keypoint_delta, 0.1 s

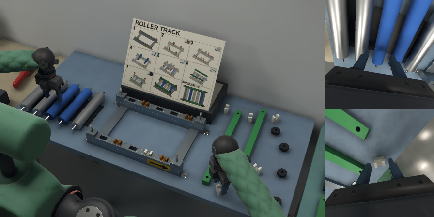R 197 1277 916, 1 100 0, 37 0 -93, 48. L -488 1235 1356, 0 100 0, 90 0 -43, 57. Base. Camera 1322, -1 69 72, 100 1 0

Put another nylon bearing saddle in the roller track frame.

R501508499498500501498501501 L500500500
